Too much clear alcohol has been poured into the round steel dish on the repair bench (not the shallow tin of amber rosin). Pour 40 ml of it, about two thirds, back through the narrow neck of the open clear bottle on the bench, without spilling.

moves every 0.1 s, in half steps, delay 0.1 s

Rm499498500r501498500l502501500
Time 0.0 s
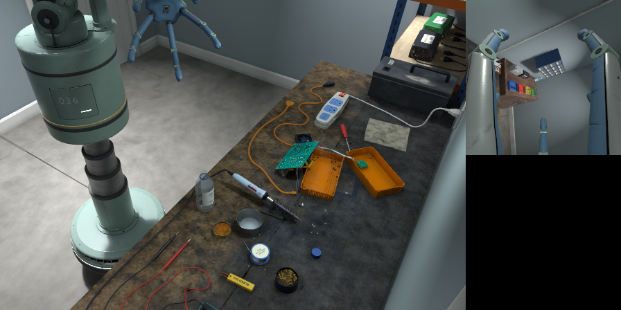C542 R465596453520511403405476478182t500400692i595469692m559581692r441581692l405469692e427541535

Rm497496501r503496501l505502501
Rm494492502r511485505l509503502
Rm494492502r511485505l509503502
Rm495493502r511485504l509503502
Rm495494501r511484503l507502501
Rm496495500r511484502l506502500
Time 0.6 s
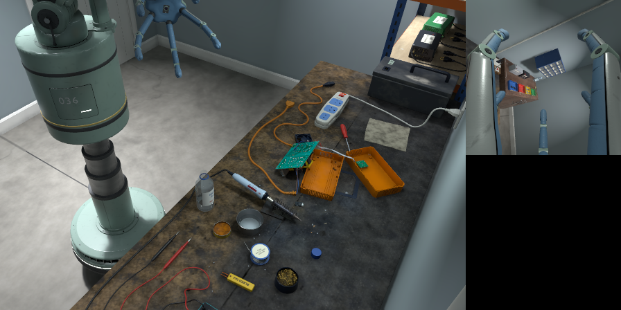C542 R465596453520511403405476478164t500400692i595469692m551571694r455562697l417473694e427541535

Rm497495500r511484502l505502500
Rm497495500r511484501l506502500
Rm496495500r511485500l506502500
Rm496495500r511485499l506502500
Rm497495499r511485498l505502499
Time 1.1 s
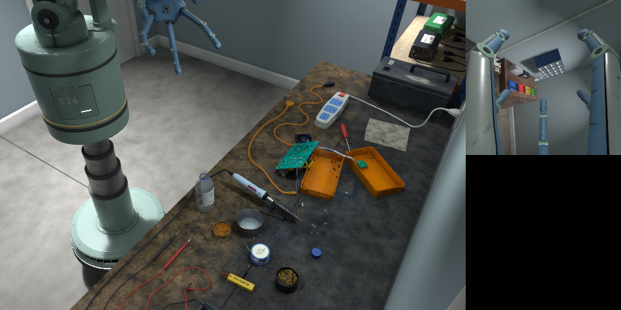C542 R465596453520511403405476478136t500400692i595469692m545562694r473537699l427476694e427541535

Rm497496499r511485497l505502499
Rm497496499r511485496l505502499
R500502500m496495499r511485496l506502499
R500510500m496495499r510486495l506502499e500510500
R500524500m496495499r510486494l506502499e500526500
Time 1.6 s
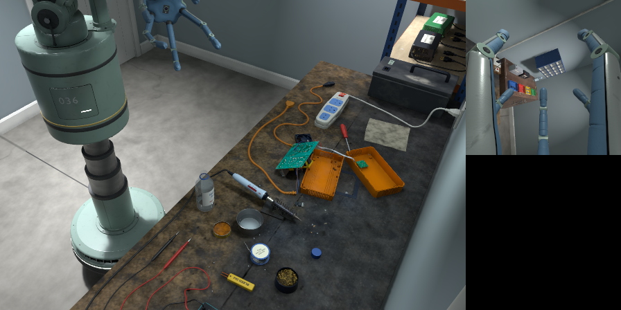C542 R465596453520511403405476478113t500400692i595469692m540556693r488516695l435479693e427541535

R500540500m498497499r510486493e500540500
R500552500r510486492e504550500
R500554500r510487492e505550498
R500548500r509487491e503546499
R500542500r509488491e500542500
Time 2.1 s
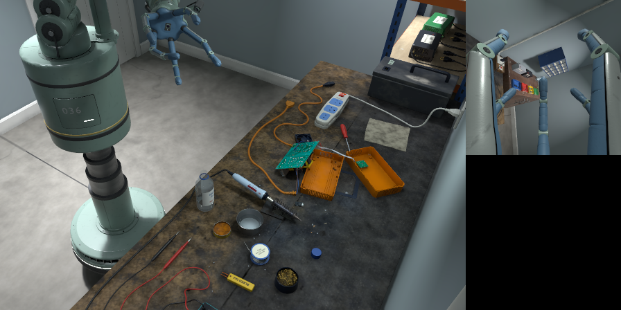C542 R465608453520511403405476478103t500400691i595469692m537551692r506492682l440481692e428552535

R500540500r509488490e499540502
R500540500r508489489e500540500
R500534500r506491491e496536500
R500520500r504494492e491524501
Rr503496493
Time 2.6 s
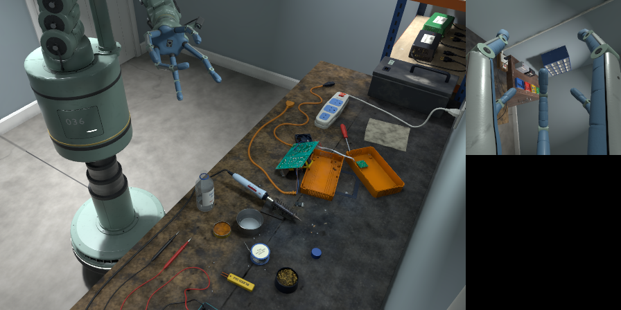C542 R465618453520511403405476478117t500400691i595469692m537551692r518475667l440481692e428562535

Rr502498494
Rr502498494
Rr501498494
Rr501498494
Rr501498494
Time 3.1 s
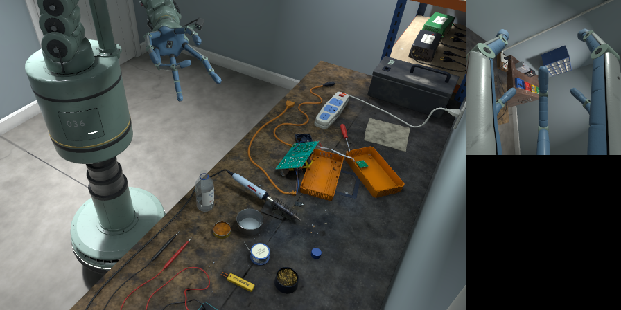C542 R465618453520511403405476478120t500400691i595469692m537551692r521471657l440481692e427563535

R505506498504498500500r501499494
R510516495509498499500r501499494
R519532490519496501500r501499494
R528546487527492502500r501499494
R534552483532490502500r501499494
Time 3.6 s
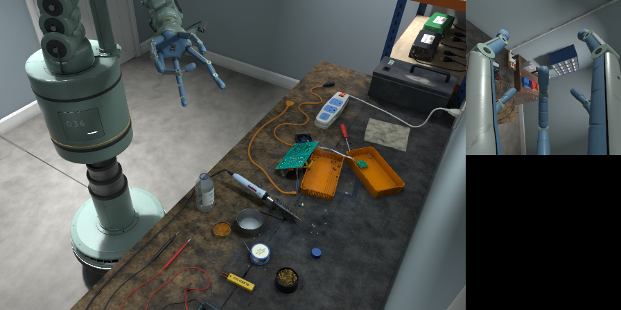C542 R468624452521520404406478474122t500400691i595469692m537551692r523469647l440481692e427563533

R539560483534488500500r501499494
R543566483536488501500r501499494
R543570483537488499500r500499494
R546574481537486499500r500500494
R548576480537484499500r500500494
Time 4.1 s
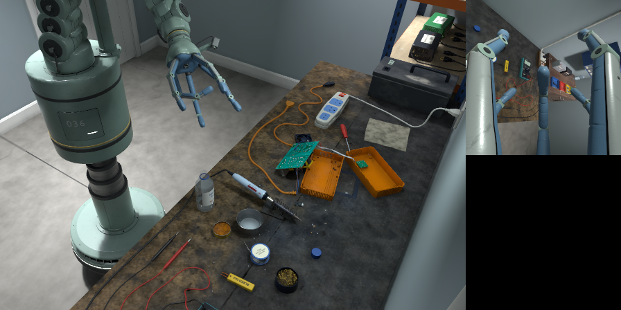C542 R479643448529548417409487461123t500400691i595469692m537551692r524467637l440481692e427562522

R548578480535484499500r500500494
R546580481536484497500r500500494
R546580481534484494500r500500494
R542578480534482494500r500500494
R540580481533482492500r500500494
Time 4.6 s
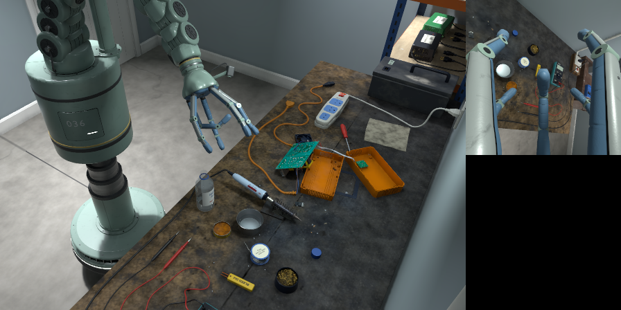C542 R492665445538570440414502448123t500400691i595469692m537551692r524467627l440481692e431568505

R540580481532480489500r500501494
R537582482530480488500r499501495
R537580482531480486500r499501495
R532582484529480486500r499501495
R533578483528480483500
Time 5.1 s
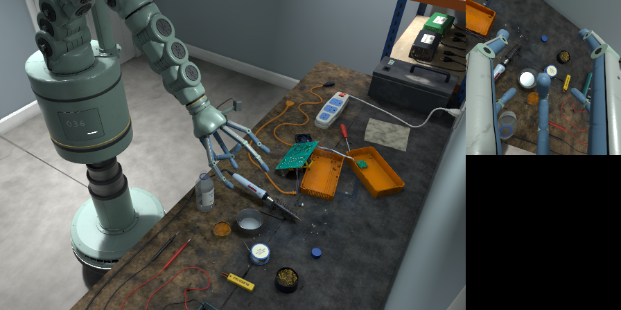C542 R503688443552579468425525439122t500400691i595469692m537551691r523468618l440481692e435582487

R530582484527480480500
R527584485525480475500
R523584490523482475500
R518578492518484475500
R516566493516486476500
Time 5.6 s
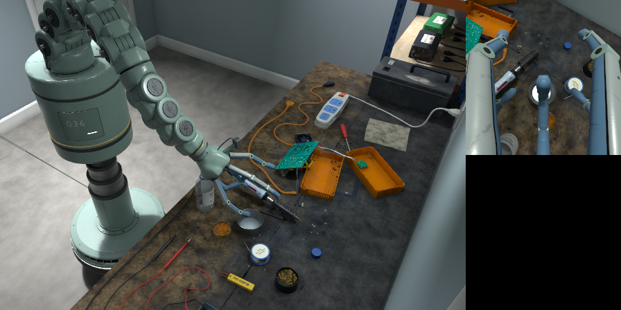C542 R512709442568573496442551436122t500400691i595469692m537551691r523469616l440481692e434607467

R510554495512490481500
R505536498507494488500
R504520500503498493500
hold
R500502500501500498500
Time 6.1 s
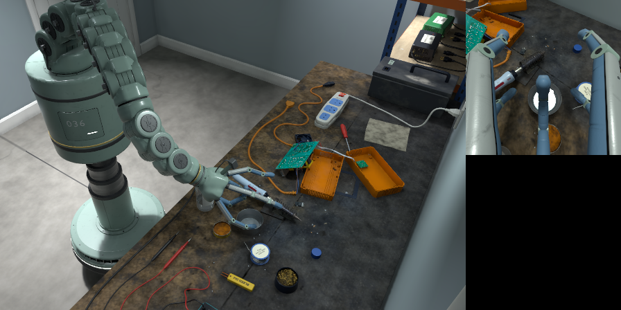C542 R514718442576565506452562437122t500400691i595469692m537551691r523469616l440481692e433626461

hold
hold
R500502500
R498510499
R496520499
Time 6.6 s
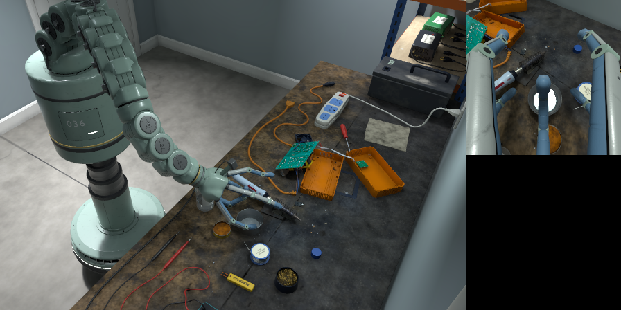C542 R514719442576564506453562437122t500400691i595469692m537551691r523469616l440481692e433627461

R494536498498500499500
R493548497
R493550497
R495540496
R496528500
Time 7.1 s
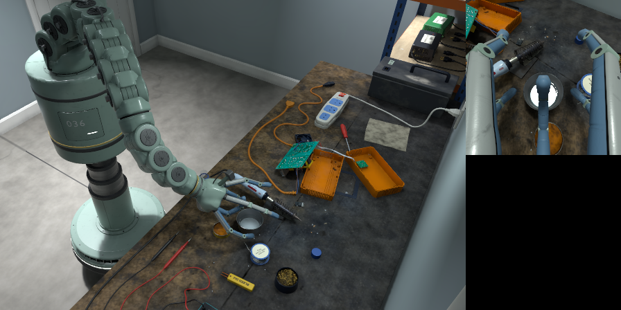C542 R513729441576564506453562437122t500400691i595469692m537551691r523469616l440481692e433636461

R497514501
R500504500
hold
R502500501
hold
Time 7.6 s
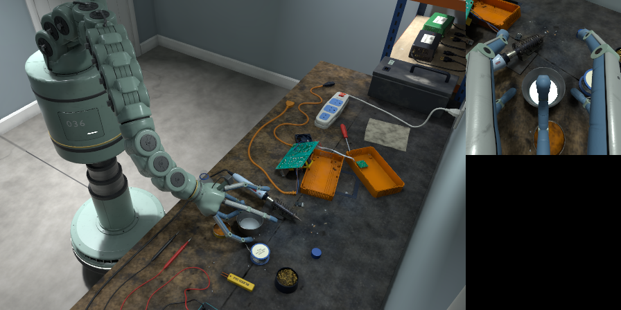C542 R512732441576564506453562437122t500400691i595469692m537551691r523469616l440481692e433640462

hold
Rm490486500l517505499
Rm491488500l515505500
Rm492488500l514505500
Rm493490501l511504501
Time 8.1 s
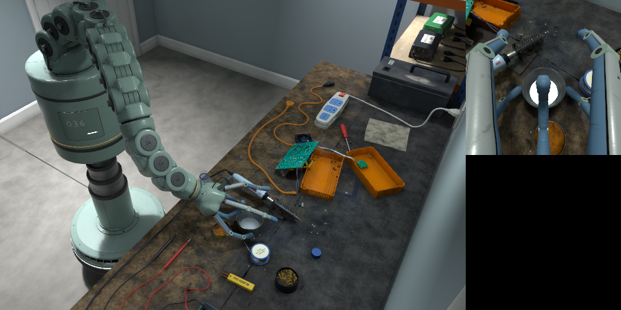C542 R512732441576564506453562437113t500400691i595469692m529540692r523469616l454485692e433640462

Rm493491500l511504500
Rm493490500l511504500
Rm492489499l513504499
hold
hold
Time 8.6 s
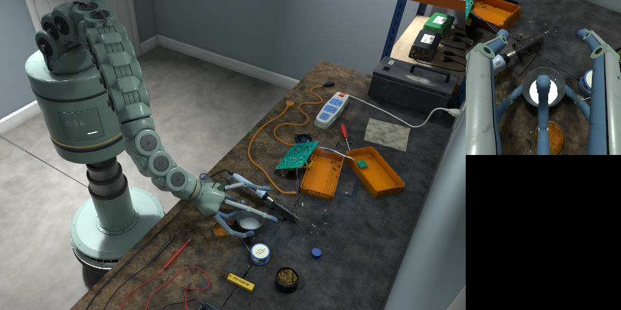C542 R512732441576564506453562437109t500400691i595469692m525535693r523469616l460487693e433640462

R500498500
R500492500
R500480500
R498468499
R496454500
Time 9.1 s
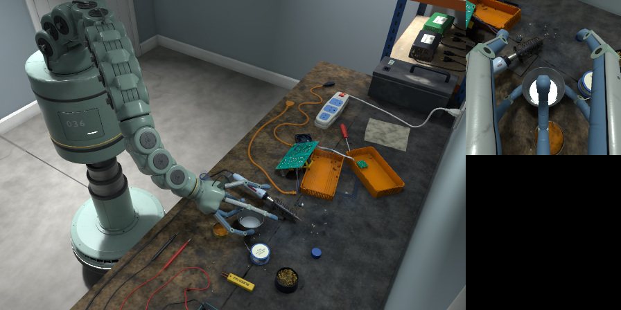C542 R512729441576564506453562437109t500400691i595469692m525535694r523469616l460487694e433638461

R491442501
R483430500
R472426500501500498500
R465426501
R458428503
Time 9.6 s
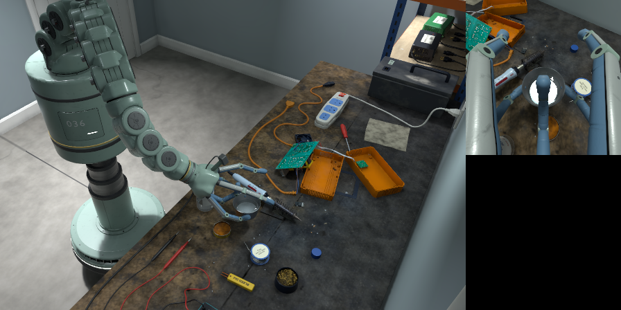C542 R508712441577563505453562437109t500400691i595469692m525535694r523469616l460487694e427622460

R455430506
R448434508
R442440512
R437446514
R433456519500498504500
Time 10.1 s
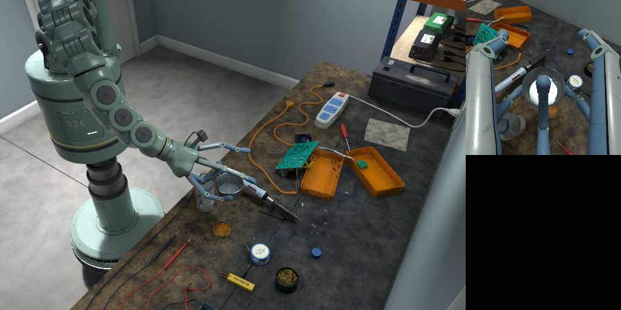C542 R495695444577563505453562437109t500400691i595469692m525535694r523469616l460487694e411604458

R430464524502498507500
R427476527501498509500
R425488533502498511500
R429498533501500513500
R433506534501500513500e472470517
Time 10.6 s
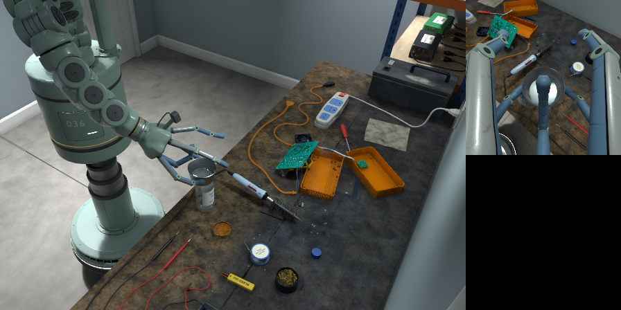C542 R476688451573568505450559437109t500400691i595469692m525535694r523469616l460487694e394592460

R440512532501498513500e477476515
R449512527502498511500e480482512
R456510524502500511500
R462512520501500509500
R473508515502500507500
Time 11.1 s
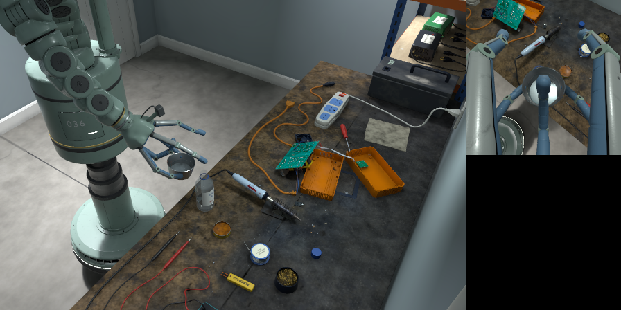C542 R462691459566575505444554437109t500400691i595469692m525535694r523469616l460487694e385587464

R481506510502498505500
R491504507500498504500
R496502505
hold
hold
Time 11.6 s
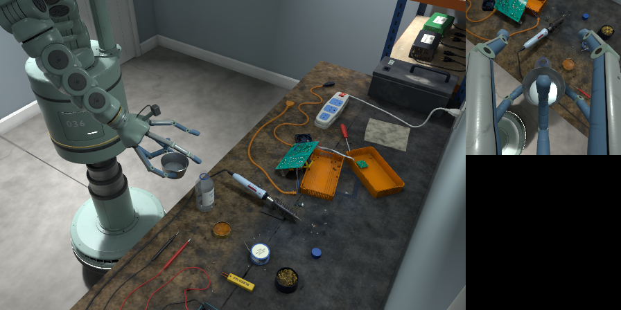C542 R458692461564577505443552437109t500400691i595469692m525535694r523469616l460487694e384586465

hold
hold
hold
hold
hold
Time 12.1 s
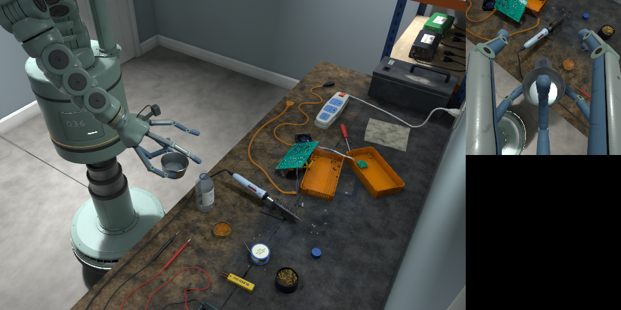C542 R458692461564577505443552436109t500400691i595469692m525535694r523469616l460487694e384586465

R504500501499500502500
R506502502
R510502502501500503500
R514502501500500504500
R518504503
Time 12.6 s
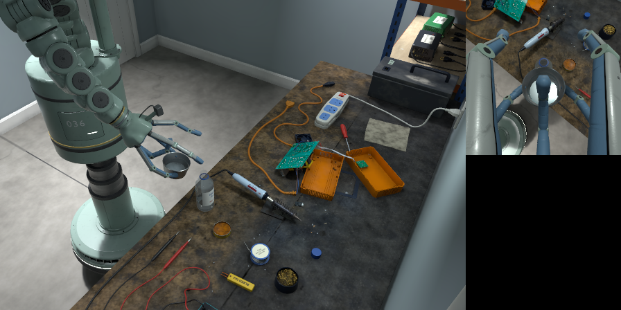C542 R459693461563578505442551437109t500400691i595469692m525535694r523469616l460487694e386585465

R518506503498500506500
R519506501499502508500
R523506501498502510500
R522506500498500510500
R519504501498500510500
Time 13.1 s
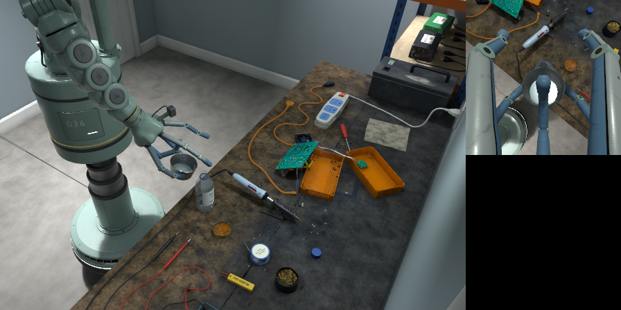C542 R464695462558582505439547437109t500400691i595469692m525535694r523469616l460487694e397583468

R516504502499500508500
R514504503499500508500
R510504502500500506500
R506504500500500506500
R503502499
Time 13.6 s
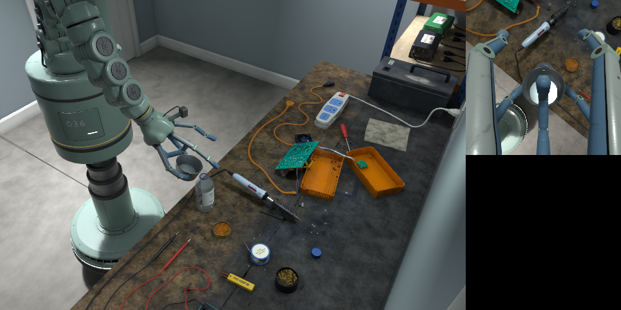C542 R468696462551586504435541436109t500400691i595469692m525535694r523469616l460487694e409581472

R501500498499500502500
R500500500
hold
hold
hold
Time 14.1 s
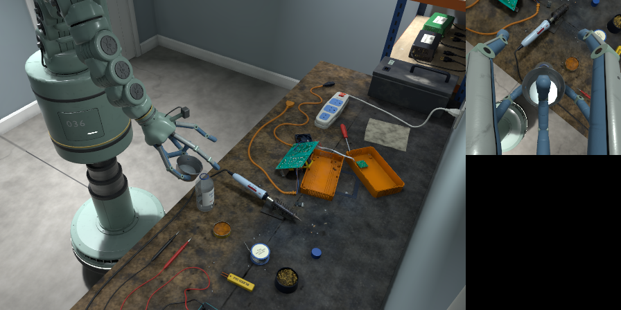C542 R468696462549587504435540436109t500400691i595469692m525535694r523469616l460487694e412581473

hold
R500498500499500502500
R503496499500500504500
R505496498500500506500
R505496498500500511500
